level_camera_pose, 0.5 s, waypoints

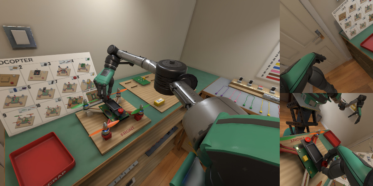R -134 335 486, -1 100 -2, -37 -2 -93, 16, tips 15 31 124, 24 63 125, 6 61 125, -10 42 56, -22 42 51. L -464 218 -37, -1 100 0, 71 1 -71, 96, tips 15 12 123, 21 -106 124, 4 -106 125, -13 -107 122, -28 -104 102. Base. Head -46 26. Camera 1303, 5 52 85, 99 -10 0
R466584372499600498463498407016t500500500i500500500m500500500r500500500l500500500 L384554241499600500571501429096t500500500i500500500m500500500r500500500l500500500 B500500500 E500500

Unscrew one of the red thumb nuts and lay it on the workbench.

R466583372500600498463499407001t500514496i498490497m500496499 E501500
